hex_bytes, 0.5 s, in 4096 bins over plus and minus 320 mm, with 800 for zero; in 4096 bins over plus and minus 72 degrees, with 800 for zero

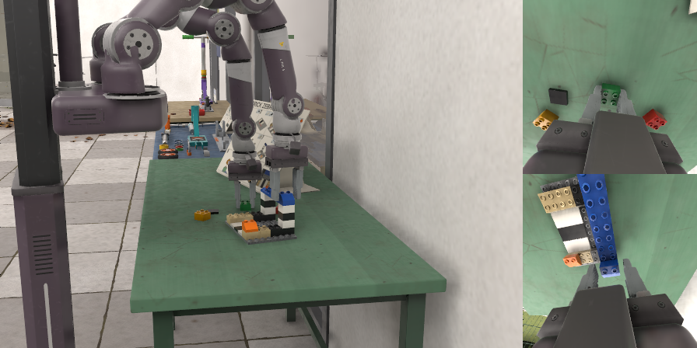R 60 373 1451, -1 100 -1, 94 1 35, 48. L -48 461 1692, 1 100 0, 100 -1 6, 31. Base. Camera 480, 0 22 98, 100 0 0

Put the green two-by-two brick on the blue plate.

79278F7218008008007E87D88156B27FD7FF7B9FEF800800800
